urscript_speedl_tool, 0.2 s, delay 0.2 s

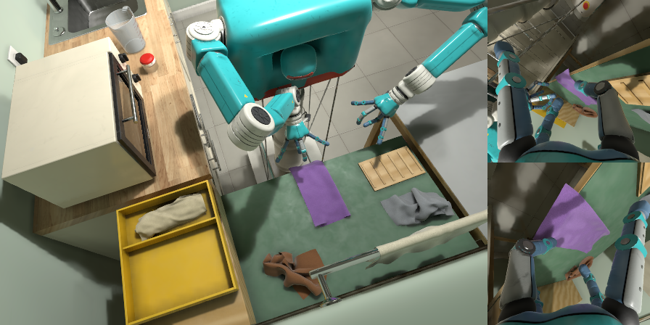R 83 937 512, 20 79 -58, 15 -61 -78, 52, tips 0 -33 123, 95 0 110, 0 33 123, -90 0 114. L 306 908 608, -67 72 -21, 69 70 18, 28, tips 0 21 123, 91 0 113, 0 -21 123, -96 0 109. Base. Camera 1773, -12 88 46, 99 14 0

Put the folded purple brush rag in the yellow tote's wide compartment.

speedl(in_tool([0.012, -0.054, 0.036, -0.12, 0.06, -0.21]), a=5) # right
rq_move(149) # right
set_thumb([0.000, 0.000, 0.000]) # right
set_index([0.000, 0.000, 0.000]) # right
set_middle([0.000, 0.000, 0.000]) # right
set_ring([0.000, 0.000, 0.000]) # right
speedl(in_tool([0.000, 0.002, 0.001, 0.00, 0.01, 0.01]), a=5) # left
rq_move(197) # left
set_thumb([0.000, 0.000, 0.000]) # left
set_index([0.000, 0.000, 0.000]) # left
set_middle([0.000, 0.000, 0.000]) # left
set_ring([0.000, 0.000, 0.000]) # left
set_base([0.000, 0.000, 0.00])
